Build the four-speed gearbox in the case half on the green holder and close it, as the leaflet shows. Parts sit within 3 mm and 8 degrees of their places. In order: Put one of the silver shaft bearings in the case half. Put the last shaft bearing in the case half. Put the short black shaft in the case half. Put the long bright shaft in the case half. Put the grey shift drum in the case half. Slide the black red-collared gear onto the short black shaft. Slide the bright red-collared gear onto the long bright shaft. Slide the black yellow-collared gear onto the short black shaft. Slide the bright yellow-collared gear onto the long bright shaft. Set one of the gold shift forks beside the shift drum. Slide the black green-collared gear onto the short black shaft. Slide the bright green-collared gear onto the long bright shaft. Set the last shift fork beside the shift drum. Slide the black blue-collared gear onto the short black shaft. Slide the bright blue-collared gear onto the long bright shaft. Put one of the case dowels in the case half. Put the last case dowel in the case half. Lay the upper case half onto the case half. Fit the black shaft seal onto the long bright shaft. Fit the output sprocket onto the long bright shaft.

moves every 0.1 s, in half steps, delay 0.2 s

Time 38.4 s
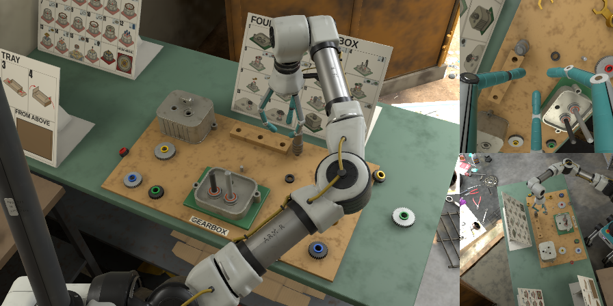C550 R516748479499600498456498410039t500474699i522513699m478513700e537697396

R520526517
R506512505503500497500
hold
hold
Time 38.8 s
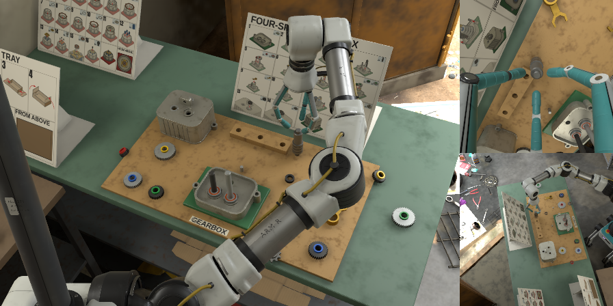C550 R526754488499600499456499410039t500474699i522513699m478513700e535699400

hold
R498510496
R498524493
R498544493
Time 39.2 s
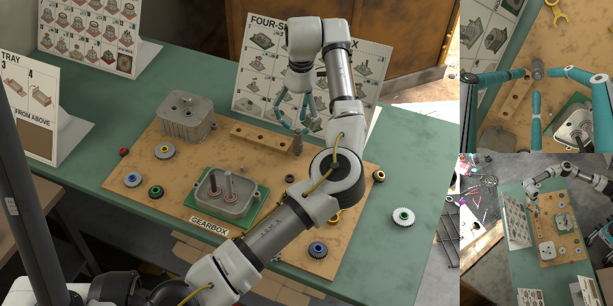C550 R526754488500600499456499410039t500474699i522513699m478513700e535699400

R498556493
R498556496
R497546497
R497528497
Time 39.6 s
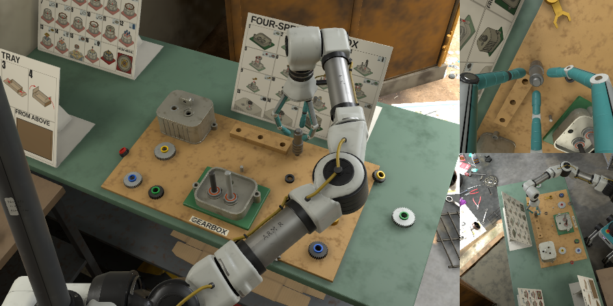C550 R526761487500600500456500410039t500474699i522513699m478513700e537702399

hold
hold
hold
hold
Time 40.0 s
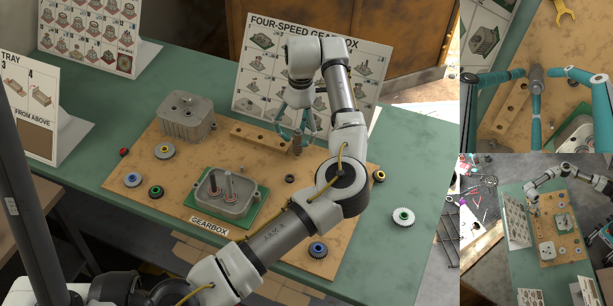C550 R526767487500600500456500410039t500474699i522513699m478513700e538705399

Rt500505500i496498500m505497500
hold
Rt500505500m505497500
Rt500505500i497498500m505497500
Ri497498500m505497500
Rt500505500i497498500m505497500
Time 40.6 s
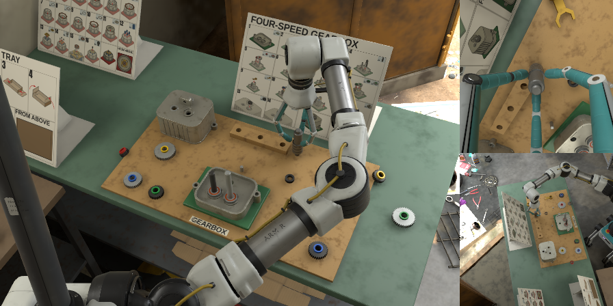C550 R526767487500600500456500410029t500479699i519511699m483510700e538705399

Rt500505500i497498500m505497499
Rt500499500i497498500m500500499
Rt500502500i499499500m503498499
Rt500509497i491495497m512493496
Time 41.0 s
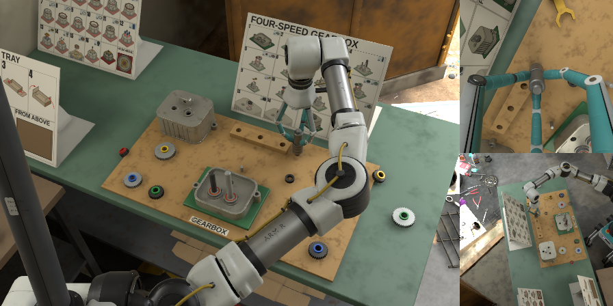C550 R526767487500600500456500410021t500483700i516509699m487508700e538705399

Rt500517494i483490493m520488492
Rt500514495m518489493
R498488496
R494470495
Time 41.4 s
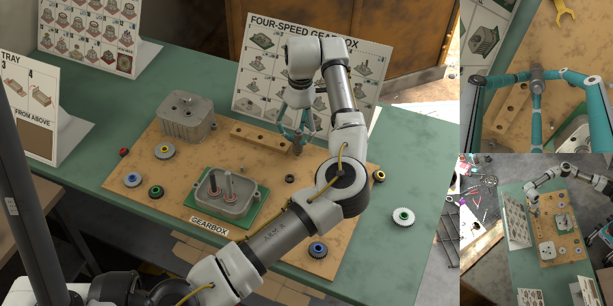C550 R526767487500600500456500410018t500485699i515509699m488508699e538705399

R477452484m517488493
R446438468t500515495i481489492m520487491
R419438451t500516494i479488491m522486490
R397450439t500518493i477487490m524485489e506482477
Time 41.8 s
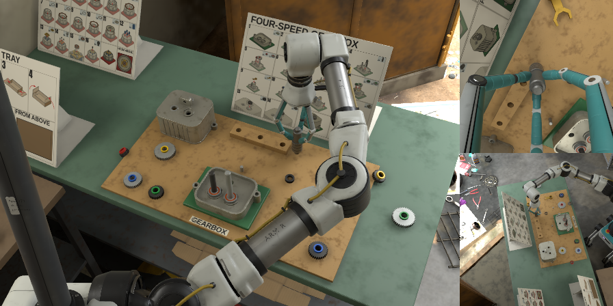C550 R524763486500600499456499410018t500485699i515509699m488508700e538704398

R385460431e505484481
R381466428i477486490m524484489e505484481
R379470426
R379470426
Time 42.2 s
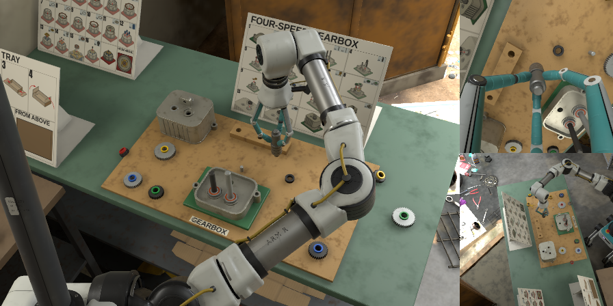C550 R508756476500600500456500410017t500486698i514509699m488508700e539700394

R382478429
R393494435
R415514448
R446532465e500506503
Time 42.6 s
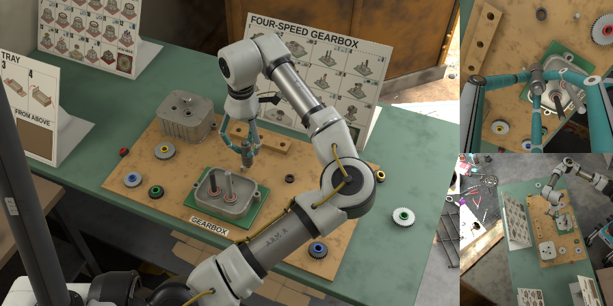C550 R489752465501600500456501410017t500486698i514509699m488508700e539698393

R471534481
hold
hold
R497498497
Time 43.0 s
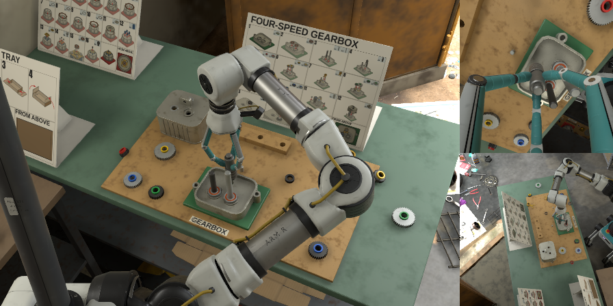C550 R480758459500600500456500410017t500486698i514509699m488508700e538698394

hold
hold
R499502502497500503500
R499508502493500505500
R499516502
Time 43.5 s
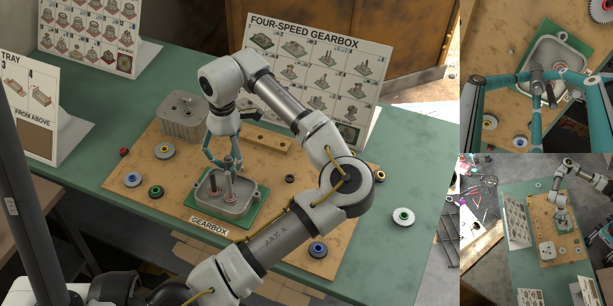C550 R480758459500600499456500410017t500486698i514509699m488508700e539698394

R497520500
R498520499
R498518499
R498512499
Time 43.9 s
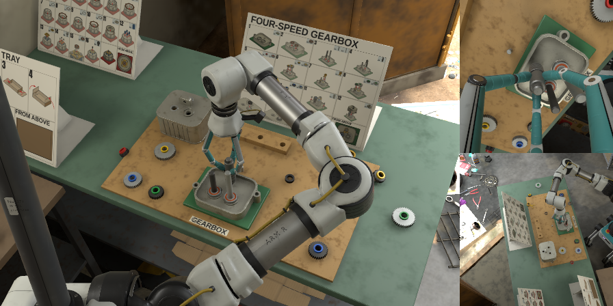C550 R479761460498600496456496410017t500486699i514509699m488508700e539700395

hold
hold
hold
hold
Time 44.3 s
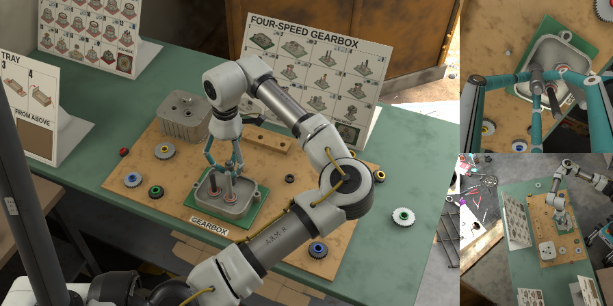C550 R480764460498600496456496410017t500486699i514509699m488508699e539701395

R497496497t500509497i488493495m513492495
Rt500501500i500500501m500500501
R497494497t500499500i501500500m499500500
R498490499t500498500i501501500m499501500
R498480499t500498499i501501499m499501499
R497464497t500498499i502501499m498501499
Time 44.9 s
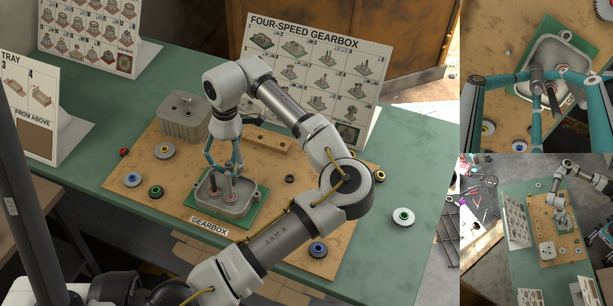C550 R479764460498600497456496410020t500484699i515510700m487508700e539701395

R497434497t500493500i506503500m492504499
R492408501t500493501
R471398510e469454521
R445408520500496497500t500498501i501500500
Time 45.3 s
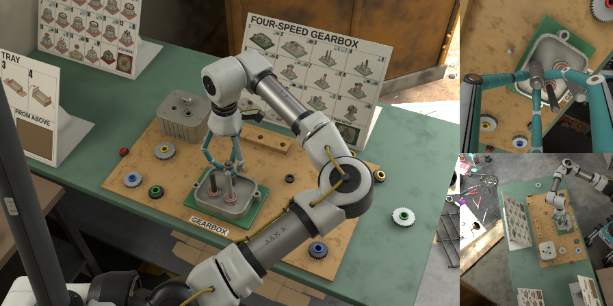C550 R479759460498600496456496410028t500480698i518511699m483510699e538699395

R417440535496490492500
R393474544495484488500
R381506550493480486500
R377526552493478486500e394478594
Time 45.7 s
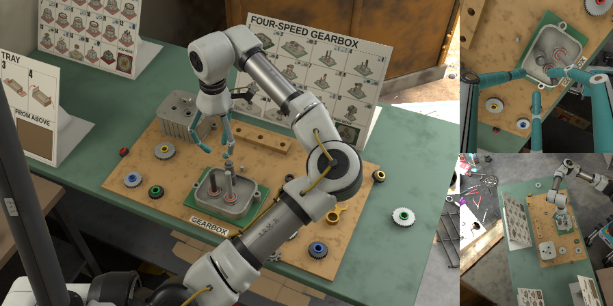C550 R473745463499600496458496410038t500475699i522513699m478513699e531691401

R378538550493478486500
R378544550493478486500
R378546550493478486500
R380546549495478488500
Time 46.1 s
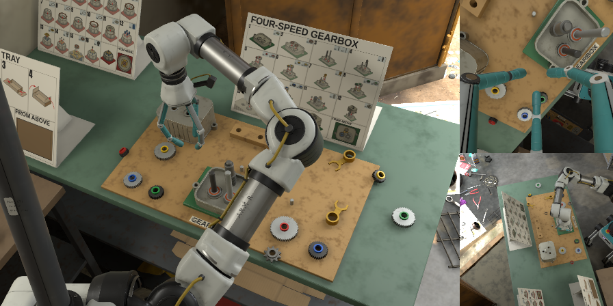C550 R456747470507599492467495406038t500475700i522513699m478513699e513686417

R380546549495478488500
R381546550492478488500
R381546550492478488500
R381546550492478488500
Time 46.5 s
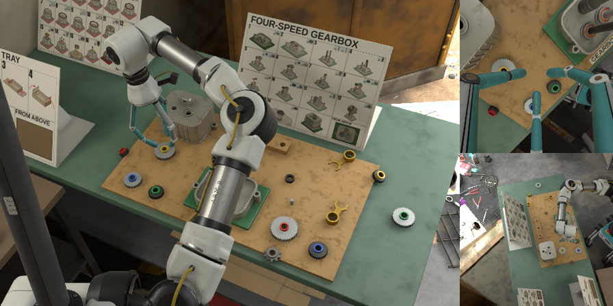C550 R435755480517598489480492402038t500475700i522513699m478513699e491687430

R380546549492478488500
R380546549492480488500
R384546547490482490500
R395546543494486492500
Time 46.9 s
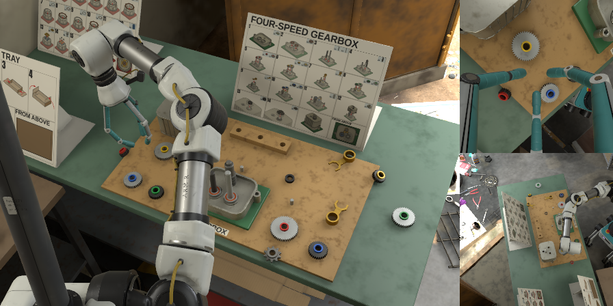C550 R416763488525596485491487401038t500475700i522513699m478513699e464694439

R422544529497490495500
R453540516
R478526505
hold
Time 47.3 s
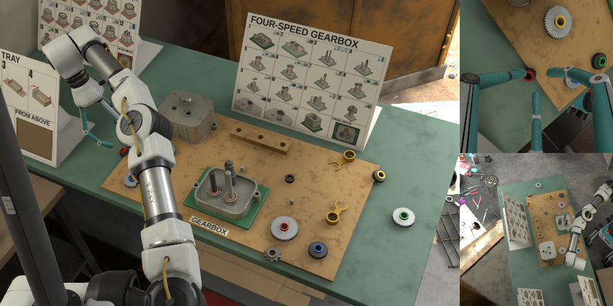C550 R398771496532593482499482402038t500475700i522513699m478513699e435706440

R498504499
hold
hold
hold
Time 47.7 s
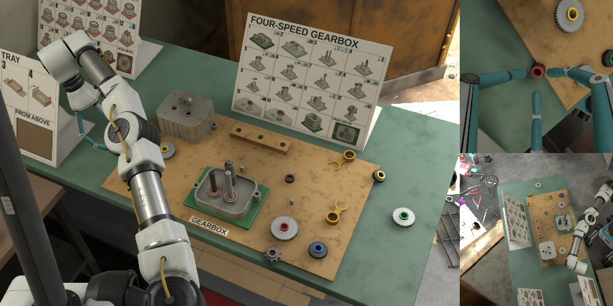C550 R396775497532593483500482402038t500475700i522513699m478513699e430709439

hold
hold
R502498494
hold
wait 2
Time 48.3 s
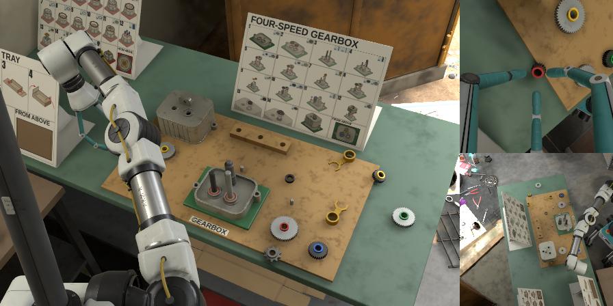C550 R396775497532593483500482402038t500475700i522513699m478513699e430709440

R499498494
hold
hold
R498506499495496491500
R497508497491494485500
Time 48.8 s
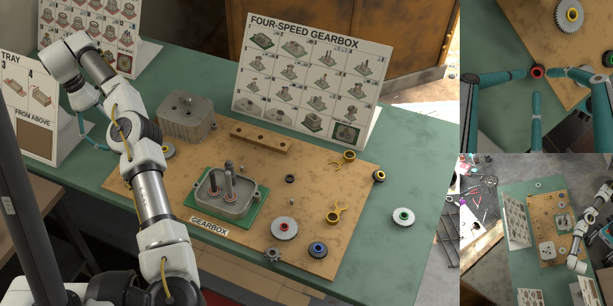C550 R396775497532593483500482402038t500475700i522513699m478513699e431709440

hold
hold
hold
hold
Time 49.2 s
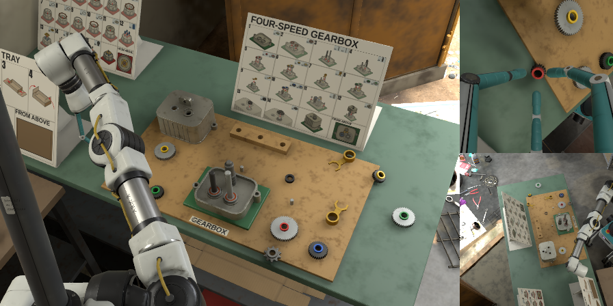C550 R396776497538591480501478402038t500475700i522513699m478513699e420715437

hold
hold
R506508489498498496500
R510518488497498495500
R514528486495496493500
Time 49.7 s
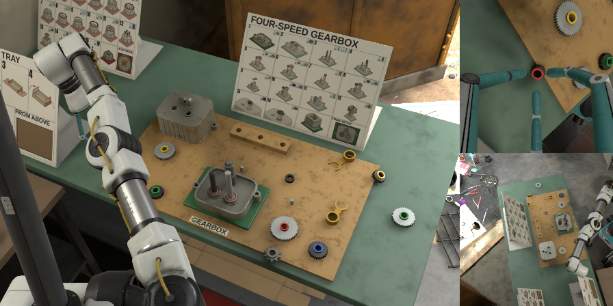C550 R396776497538590481501479402038t500475700i522513699m478513699e418716436

R516530484495496493500
R518530484495494493500
R517528486496496492500
R512520489
